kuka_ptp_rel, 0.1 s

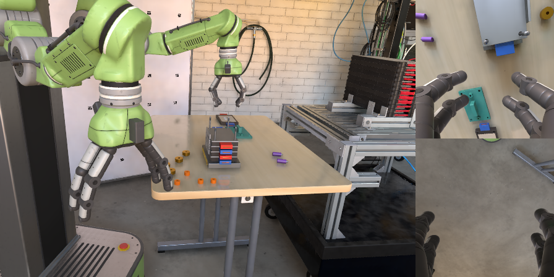R joints 34 -20 75 55 124 143 38, 411 -423 840, 0 0 -100, 61 79 0, 126, tips 18 -74 147, 18 74 147, -18 74 147, -18 -74 147. L joints 2 -20 84 45 47 -131 49, 515 214 865, 10 2 -100, -99 -6 -10, 58, tips 19 42 147, 18 -31 147, -18 -30 147, -18 33 147. Torso joints 658. Base. Camera 606 -846 1099, -14 93 -33, 98 17 5

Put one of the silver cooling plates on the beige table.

R: PTP_REL {A1 0.00, A2 -0.03, A3 0.19, A4 -0.09, A5 -0.12, A6 0.16, A7 -0.12}
L: PTP_REL {A1 -4.17, A2 -1.91, A3 0.52, A4 1.38, A5 -0.95, A6 0.06, A7 6.65}
L: GRIP(37.6)
L: SET_thumb({thumb_x 0.0, thumb_y -4.5, thumb_z 0.0})
L: SET_index({index_x 0.0, index_y 3.5, index_z 0.1})
L: SET_ring({ring_x 0.0, ring_y -4.0, ring_z 0.0})
SET_torso({t1 -0.9})
